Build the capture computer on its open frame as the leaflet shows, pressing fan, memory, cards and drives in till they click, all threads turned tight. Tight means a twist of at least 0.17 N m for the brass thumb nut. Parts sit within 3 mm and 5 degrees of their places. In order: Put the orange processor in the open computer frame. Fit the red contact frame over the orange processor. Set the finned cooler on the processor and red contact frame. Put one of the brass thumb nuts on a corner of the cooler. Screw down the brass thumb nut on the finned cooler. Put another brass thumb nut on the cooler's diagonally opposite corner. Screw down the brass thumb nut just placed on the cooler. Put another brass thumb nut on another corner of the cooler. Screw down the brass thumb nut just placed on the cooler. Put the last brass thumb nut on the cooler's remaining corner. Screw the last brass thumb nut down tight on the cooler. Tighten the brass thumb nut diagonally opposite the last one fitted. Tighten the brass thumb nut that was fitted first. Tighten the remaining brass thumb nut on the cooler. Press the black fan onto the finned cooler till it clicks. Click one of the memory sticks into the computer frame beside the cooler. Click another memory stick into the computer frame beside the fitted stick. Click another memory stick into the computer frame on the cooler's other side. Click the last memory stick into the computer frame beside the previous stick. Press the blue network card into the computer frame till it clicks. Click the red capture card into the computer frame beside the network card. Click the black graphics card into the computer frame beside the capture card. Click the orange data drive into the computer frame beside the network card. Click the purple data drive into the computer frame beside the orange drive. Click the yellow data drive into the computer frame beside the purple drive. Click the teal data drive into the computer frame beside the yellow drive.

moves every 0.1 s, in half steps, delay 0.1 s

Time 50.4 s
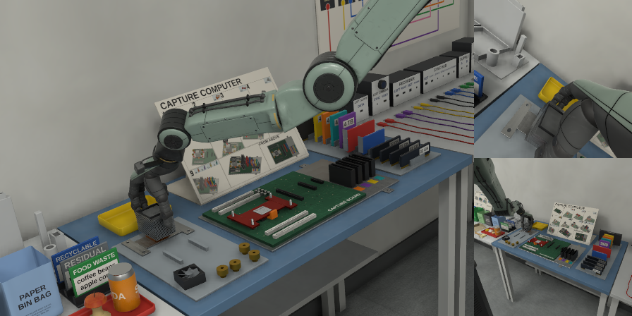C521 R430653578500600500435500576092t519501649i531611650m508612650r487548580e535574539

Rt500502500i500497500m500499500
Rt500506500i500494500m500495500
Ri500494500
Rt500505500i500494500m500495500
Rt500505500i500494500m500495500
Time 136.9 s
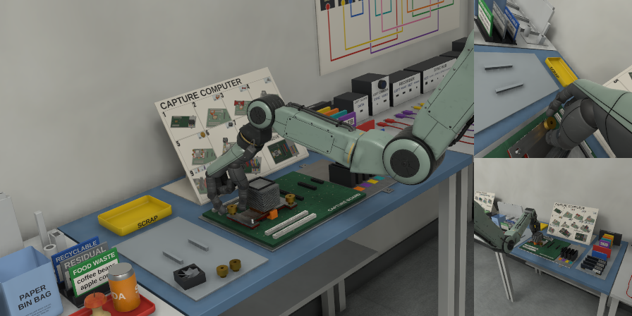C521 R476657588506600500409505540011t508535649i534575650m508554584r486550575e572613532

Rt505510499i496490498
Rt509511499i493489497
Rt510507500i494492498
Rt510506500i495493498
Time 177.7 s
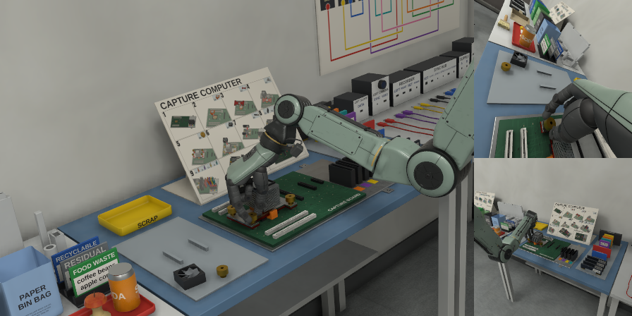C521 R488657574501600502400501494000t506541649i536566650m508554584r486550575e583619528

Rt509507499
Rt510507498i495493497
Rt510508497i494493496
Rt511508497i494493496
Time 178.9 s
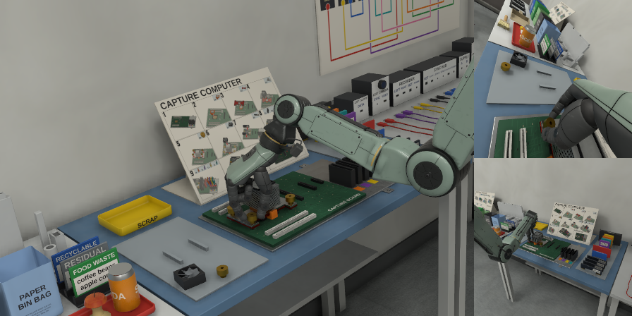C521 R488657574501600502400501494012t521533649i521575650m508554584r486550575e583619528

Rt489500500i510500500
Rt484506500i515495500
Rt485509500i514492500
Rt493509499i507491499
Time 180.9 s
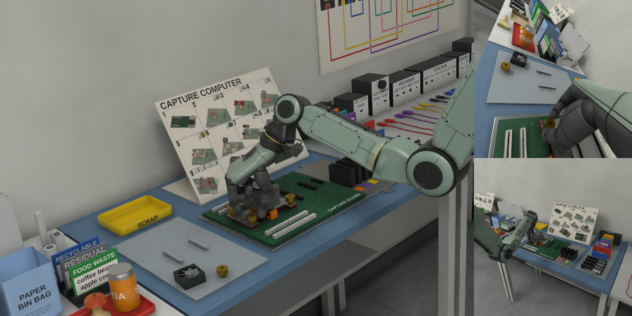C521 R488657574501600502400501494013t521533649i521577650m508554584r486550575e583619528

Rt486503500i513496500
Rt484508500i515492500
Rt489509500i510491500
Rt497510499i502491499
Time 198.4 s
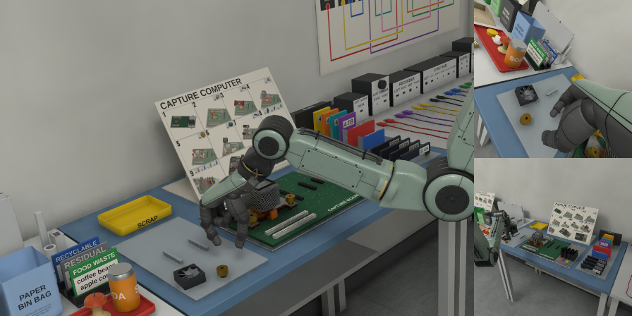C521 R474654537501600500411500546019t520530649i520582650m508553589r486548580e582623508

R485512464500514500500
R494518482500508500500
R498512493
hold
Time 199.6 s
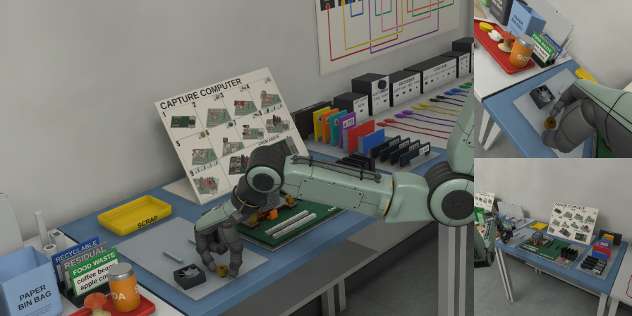C521 R471663528500600500418500557019t520530649i520582650m508553589r486548580e582623504

Rt500502500i500497500
Rt500506500i500494500
Ri500494500
Rt500505500i501493500
Rt500504500i501493500
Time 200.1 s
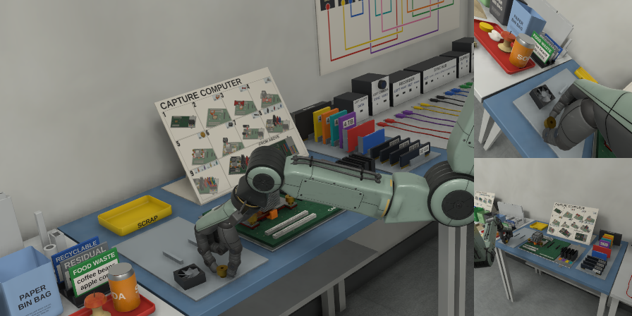C521 R471663528500600500418500557011t520535649i521576651m508553589r486548580e582623504

Rt500500499i500497499
Rt500504499i500495498m500500499r500500499
Rt501509498i501492497m500500496r500500496
Rt501511497i502491497
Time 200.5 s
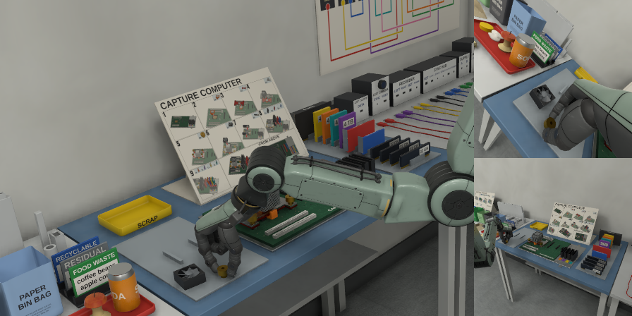C521 R471663528500600500418500557010t520535649i521573650m508553589r486548579e582623504

Rm500500496r500500496
Rt501511497i502490497m500500496r500500497
Ri501490497m500500496r500500497
Rm500500496r500501497
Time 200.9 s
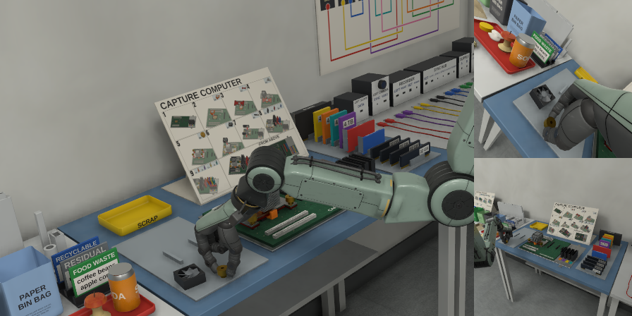C521 R471663528500600500418500557008t520536648i522574650m508553583r486548574e582623504

R500496500
R500484500m500500496r500501497
R500472500
R502468510t501510498m500500497r500501497
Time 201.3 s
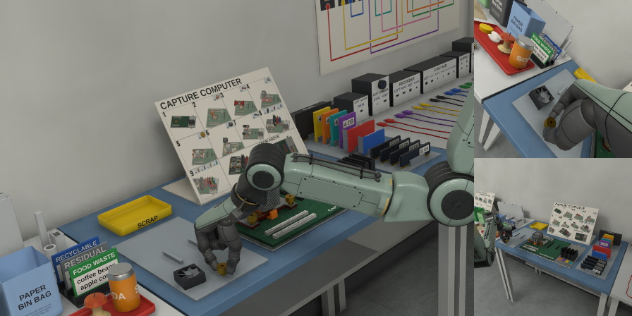C521 R471661528500600500418500557008t520536648i521573650m508553578r486550570e582623504

R509470523
R517470548
R526470569m500501499r500501499
R530466582
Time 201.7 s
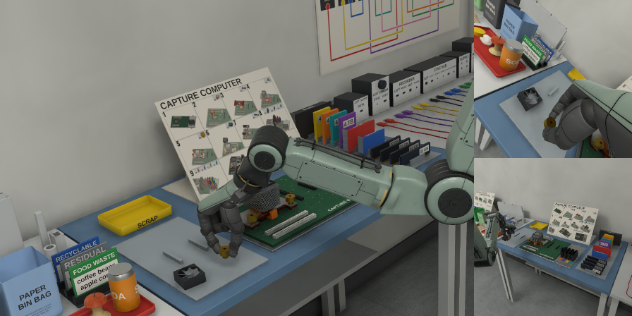C521 R474654536500600500418500557008t520536648i521573650m509553576r486551568e582623506

R532464589
R534464591
R532464589
R531462591
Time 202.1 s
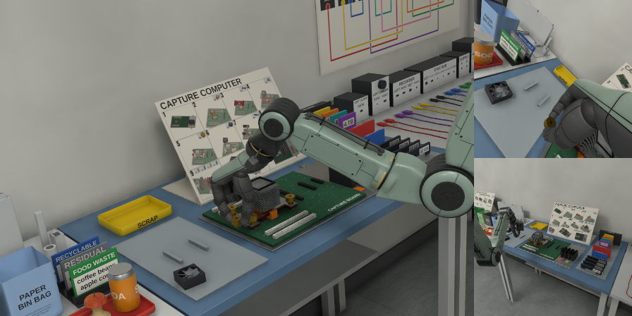C521 R481647555500600500417500556009t520536648i521573650m509554576r486551567e583623512

R531462591
R534464591
R534462591
R534464591
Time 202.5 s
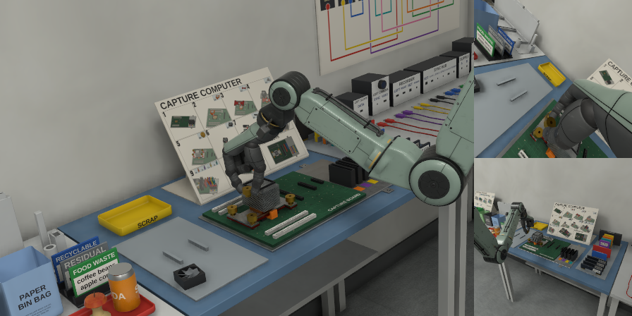C521 R488638575500600500417500556009t520536648i521573650m509554576r486551567e582621521

R532464589
R532464589
R531466588
R529482578
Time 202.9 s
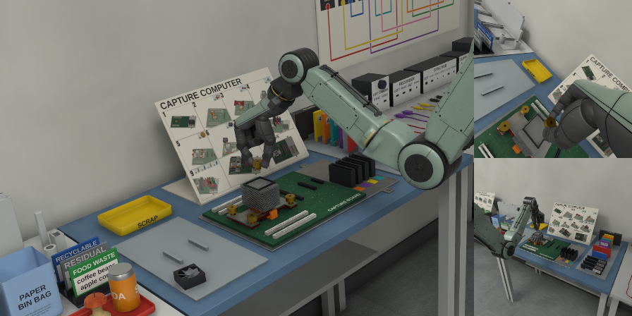C521 R496630595500600500417500556009t520536648i521573650m509554576r486551567e580617532

R524502564
R517534542
R510562526
R504582511
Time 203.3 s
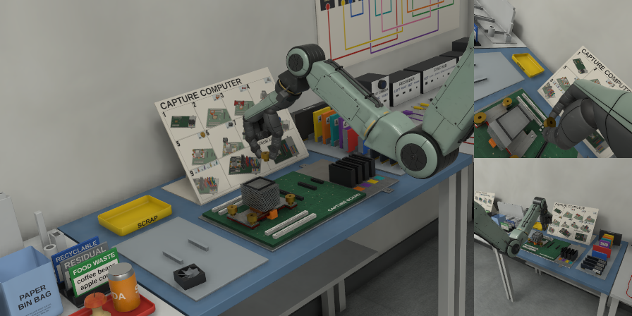C521 R500634608500600500417500556009t520536648i521573650m509554576r486551567e580614539

R502588501
R501574498
R501550498
R500526497
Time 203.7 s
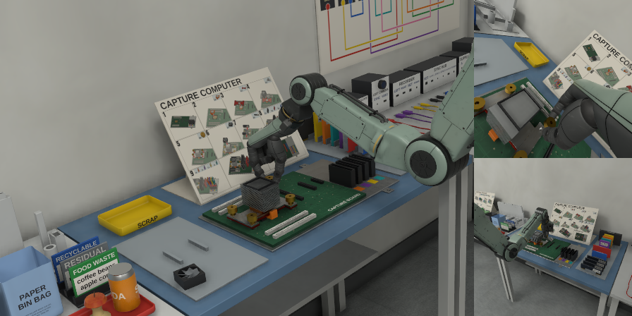C521 R501651609500600500417501556009t520536648i521573650m509554576r486551567e584617536

hold
hold
hold
R500506500
R500514503497500500500
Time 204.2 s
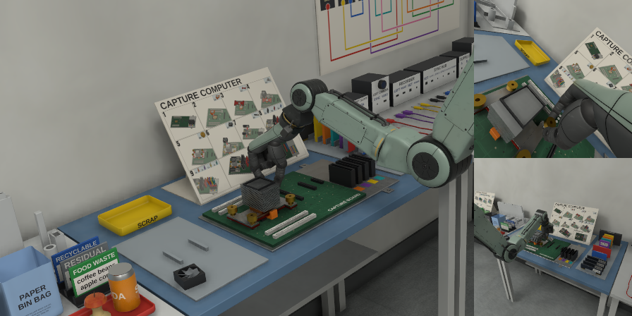C521 R501653609500600500418500557009t520536648i521573650m509554576r486551567e585618535

R500518503
R500514500
R501508498
hold
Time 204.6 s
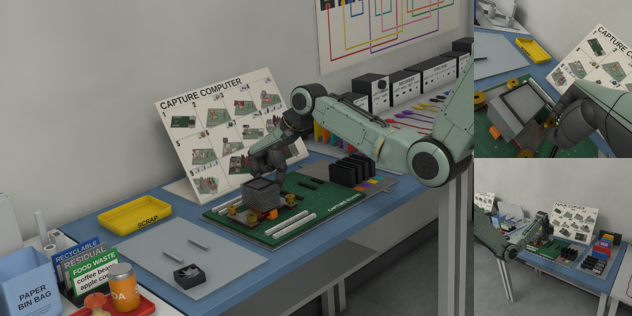C521 R501656609500600499418501557009t520536648i521574650m509554576r486551567e585618535

hold
Rm500500501r500500501
Rt500499499i500500499m500500502r500499502
R500500500t499495500i500505500m500500503r500499503
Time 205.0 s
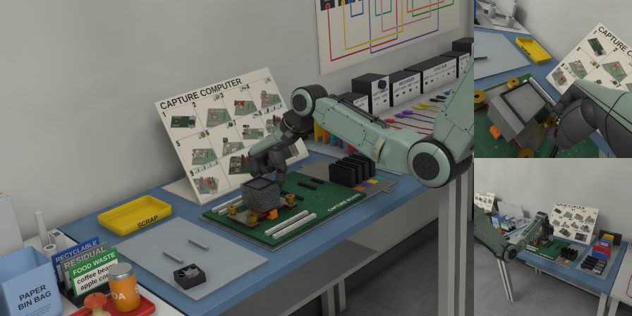C521 R501657609500600499418501557008t520537648i521574650m509554576r486551568e585618535

Rt495496500i504504500m500500503
Rt489500500i510500500m500500503r500500502
Rt485505500i514495500r500500502
Rt487508500i513492500m500500502r500500502
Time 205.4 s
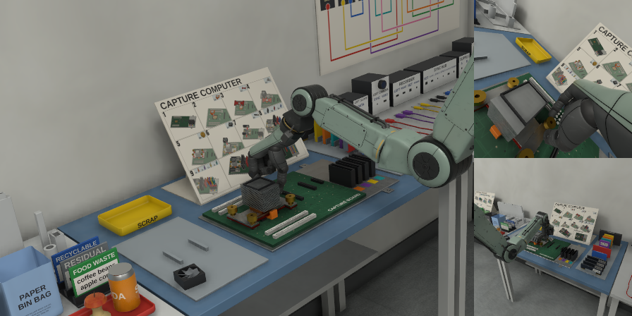C521 R501657609500600499418501557014t515533648i526578650m509554580r486550571e585618535

Rt495508500i506492500
Rt503510500i498490499m500500502r500500502
Rt509511499i494489497
Rt510507500i494491498
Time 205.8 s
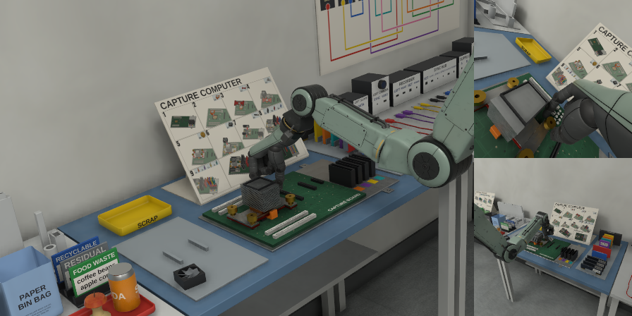C521 R501657609500600499418501557000t504542648i537568650m509554582r486550573e585618535

Ri495493497
Rt509505499i495493497
Rt510506498i495493496m500500501
Rt511506498i494493497
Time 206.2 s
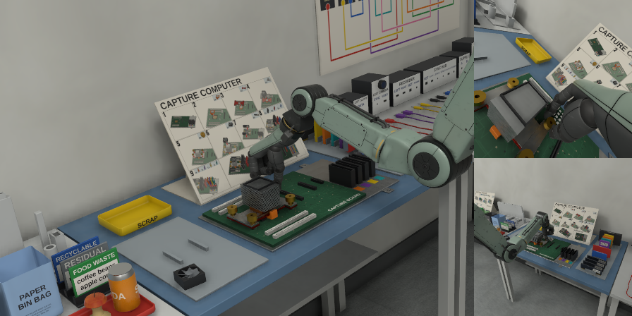C521 R501657609500600499417501557000t507542649i533569650m509554583r486550574e585618535

Rt512507498i494492497
Rt512508497i494491496r500499501
Rt511509497i494490496
Rt510511497
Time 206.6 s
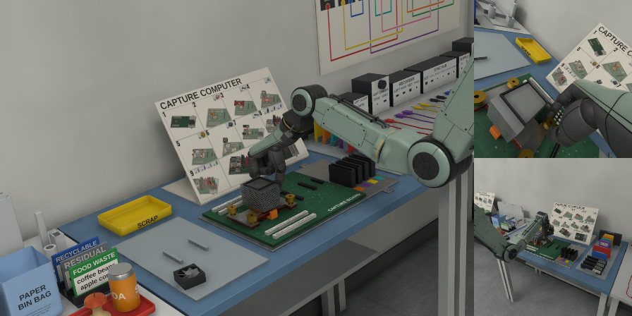C521 R501657609500600499417501557006t513538649i527573651m509554583r486550574e585618535

Rt505500500i497500500
Rt502498500i499503500
Rt501496499i500504499
Rt498497499i502503499
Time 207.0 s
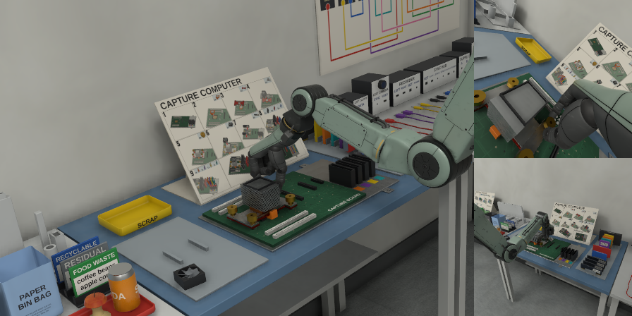C521 R501657609500600499418501557011t519535649i521576651m509554583r486549575e585618535

Rt492499500i507500500
Rt487504500i513496500
Rt486508500i514493500
Rt491509500i509492500
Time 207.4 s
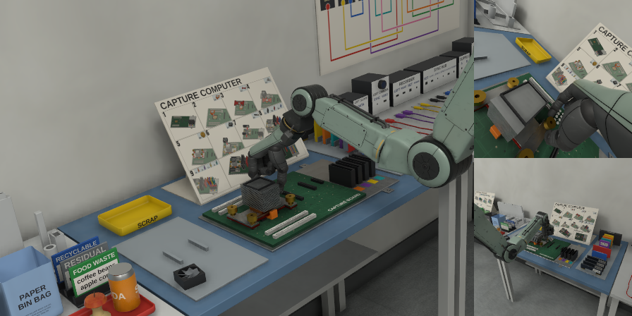C521 R501657609500600499418501557013t512533649i529577650m509554583r486549575e585618535

Rt499509500i501492499
Rt507510499i495489498
Rt509511499i493489497
Rt510506500i495492498
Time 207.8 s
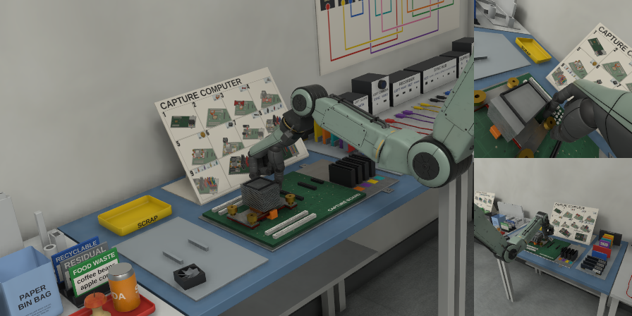C521 R501657609500600499418501557000t505543649i536568650m509554583r486549575e585618535

Rt510506499i495492497
Rt511506499i495493497
Rt511506498i494493496
Rt512507498i494492496
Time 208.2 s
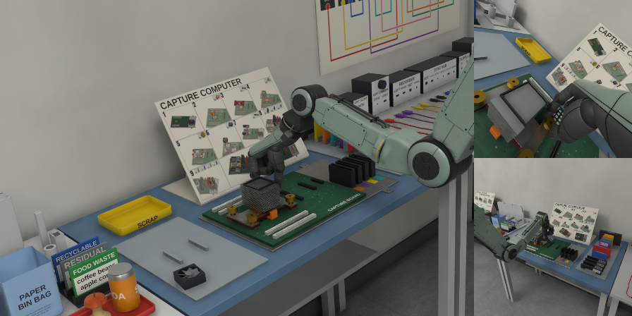C521 R501657609500600499418501557001t507542649i533569651m509554583r486549575e585618535

Rt513508497i494492496
Rt513509497i494490496
Ri495489497
Rt509512497
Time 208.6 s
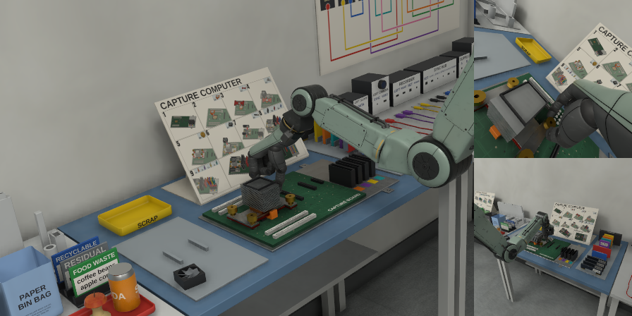C521 R501657609500600499418501557008t515537649i526574650m509554583r486549575e585618535

Rt502499500i498501500
Rt500496499i499504499
Rt499496499i501504499
Rt494498500i505502500
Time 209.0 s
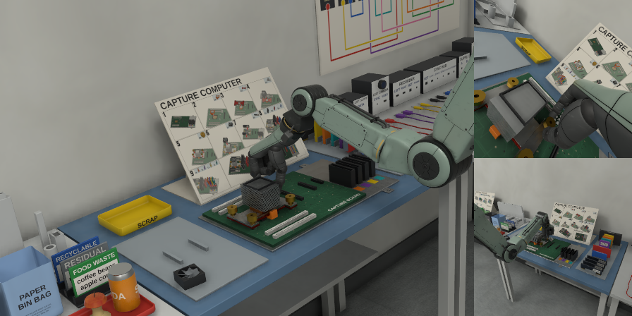C521 R501657609500600499418501557011t520535649i521576650m509554583r486549575e585618535

Rt488502500i511498500
Rt485506500i514494500
Rt488508500i512492500
Rt496509500i504492500
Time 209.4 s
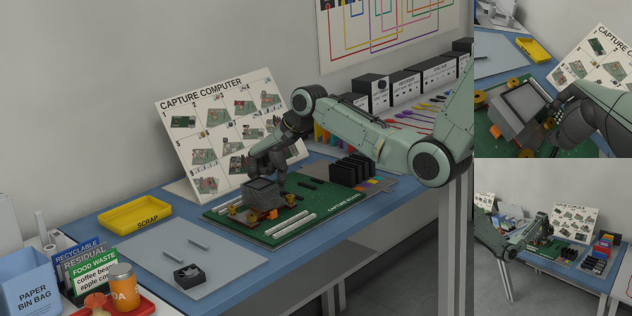C521 R501657609500600499418501557011t508535649i533576650m509554583r486549575e585618535

Rt504510499i497490498
Rt509511499i493488497
Rt510506500i494492498
hold
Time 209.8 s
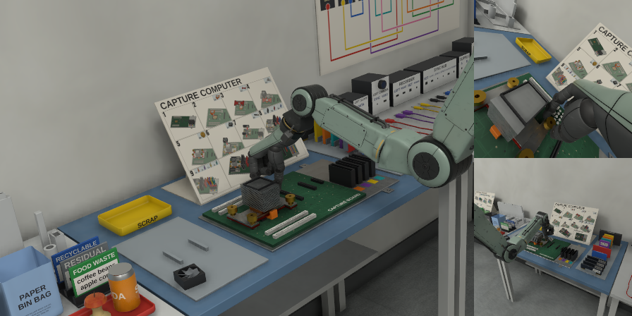C521 R501657609500600499418501557000t506544648i536567650m509554583r486549575e585618535

Rt510506499i495493497
Rt510506498i495493496
Rt511506498i494492496
Rt512507497i494492496
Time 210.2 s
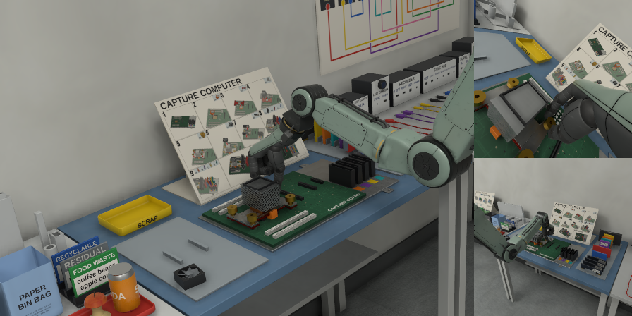C521 R501657609500600499417501556002t509541649i532570651m509554583r486549575e585618535

Rt511508497i494491496
Rt511510497i495490497
Ri496489497
Rt504499500i497501500
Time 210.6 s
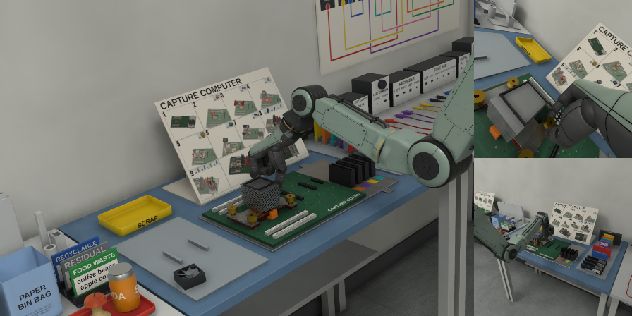C521 R501657609500600499417501557008t516537649i524573650m509554583r486549575e585618535

Rt502497499i499503499
Rt500495499i500504499
Rt497497500i503503500
Rt491500500i509500500
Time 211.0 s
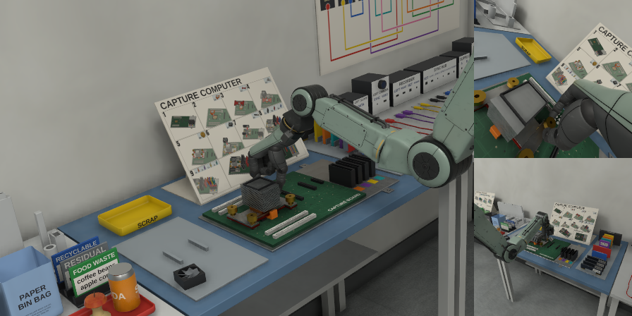C521 R501657609500600499418501557013t520534648i521577650m509554584r486549575e585618535

Rt486505500i514495500
R500500500t486508500i513492500
Rt492509500i507492500
Rt501510500i499491499
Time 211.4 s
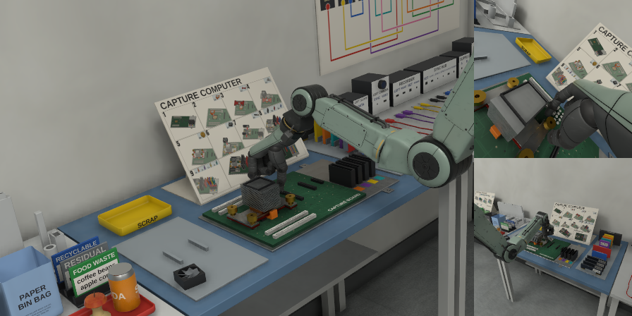C521 R501657609500600499418501557008t506536649i535574650m509554583r486549575e585618535

Rt508511499i495489497
Rt509510499i493489497
Rt510506499i495492497
Rt510505499i495492497
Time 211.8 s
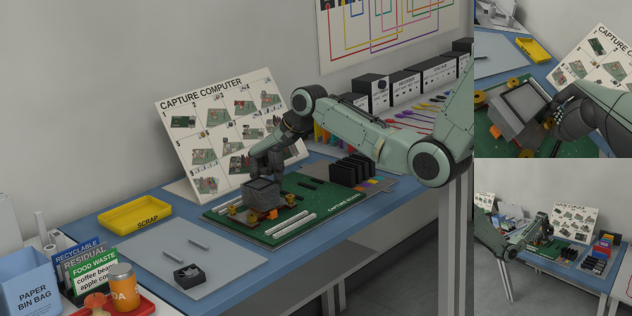C521 R501657609500600499418501557000t506544649i535568650m509554583r486549575e585618535

Rt511505499i495493497
Rt512506498i494493496
Rt512507498i493492496
Rt512508497i493491496
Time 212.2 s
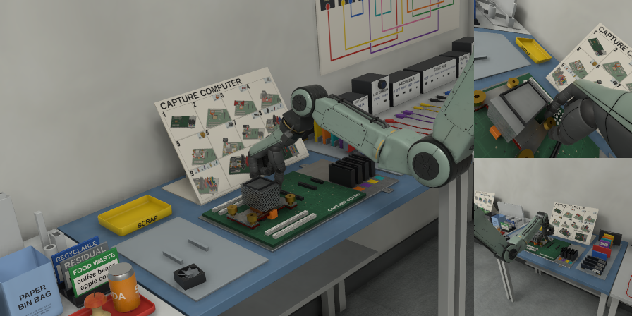C521 R501657609500600499417501557003t509540649i532570650m509554583r486549575e585618535

Rt512509497i494490496
Rt511511497
Rt509512497i498489497
Rt502498500i498501500
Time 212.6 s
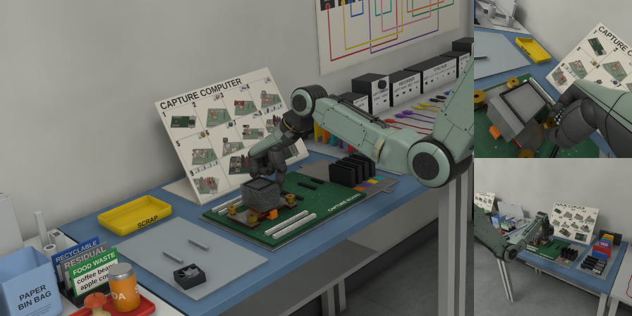C521 R501657609500600499418501557009t518536649i523574650m509554583r486549575e585618535

Rt500495500i499504500
Rt499496500i502503500
Rt494498500i507501500
Rt487503500i512497500
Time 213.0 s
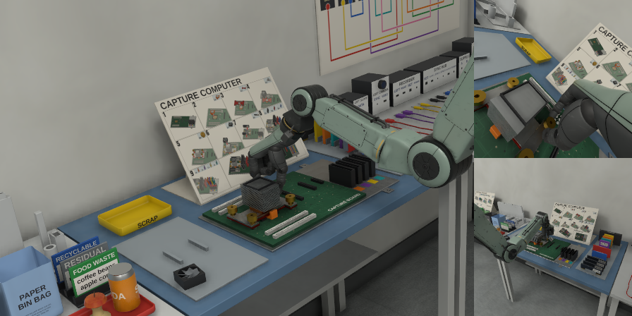C521 R501657609500600499418501557014t519533649i521578650m509554584r486549575e585618535

Rt485507500i514493500
Rt489509499i510492499
Rt498509499i503492499
Rt505510499i496490498
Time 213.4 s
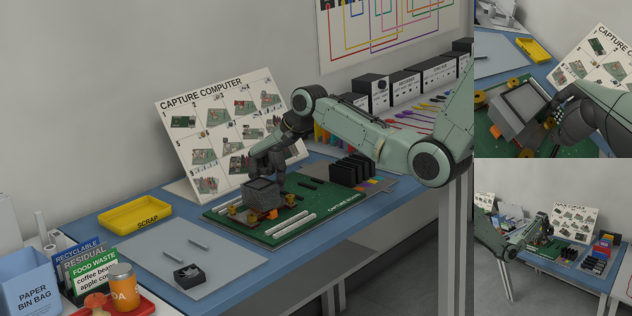C521 R501657609500600499418501557006t504538649i537572650m509554584r486549575e585618535

Rt509511499i493489497
Rt510506500i495492498
Ri495493497
Rt510506499i495493497
